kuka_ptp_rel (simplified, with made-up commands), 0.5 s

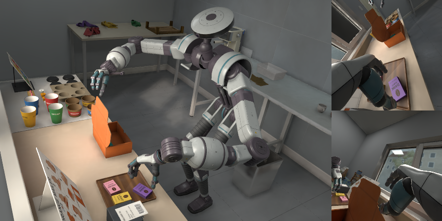R joints 95 69 -74 114 27 5 60, 749 -158 1025, 45 66 -61, 50 38 78, 60, tips 21 18 153, 30 98 154, 6 99 155. L joints 64 56 -23 91 86 -74 -55, 750 419 835, 14 6 -99, -40 91 -1, 90, tips 21 -3 153, 30 -113 155, 6 -113 155. Torso joints 386. Base. Camera 1297 1310 1784, -50 -72 -48, -85 52 11

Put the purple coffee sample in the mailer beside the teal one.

R: PTP_REL {A1 -0.10, A2 0.03, A3 0.07, A4 0.02, A5 0.01, A6 0.03, A7 -0.04}
L: PTP_REL {A1 -2.16, A2 -1.43, A3 -0.80, A4 -2.38, A5 -0.49, A6 2.46, A7 -3.59}
L: GRIP(90.1)
